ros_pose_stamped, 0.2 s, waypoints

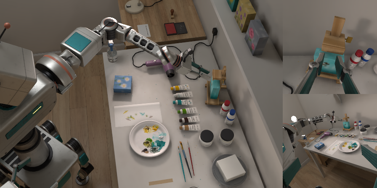R 415 -121 359, 3 98 -21, 99 -5 -10, 144. L 637 812 182, 74 45 -50, 52 -86 -1, 29. Camera 1042 -301 1586, -35 46 -81, 81 59 -1
right_pose: {position: {x: 0.4151, y: -0.1209, z: 0.3591}, orientation: {x: -0.586, y: -0.512, z: -0.426, w: 0.462}}
right_gripper: {position: 0.1439}
left_pose: {position: {x: 0.6375, y: 0.8125, z: 0.1817}, orientation: {x: -0.836, y: -0.229, z: -0.480, w: 0.138}}
left_gripper: {position: 0.0295}

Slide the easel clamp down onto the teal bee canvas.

right_pose: {position: {x: 0.4154, y: -0.1210, z: 0.3590}, orientation: {x: -0.586, y: -0.512, z: -0.426, w: 0.461}}
left_pose: {position: {x: 0.6400, y: 0.8106, z: 0.2227}, orientation: {x: -0.879, y: -0.239, z: -0.397, w: 0.110}}
left_gripper: {position: 0.0000}
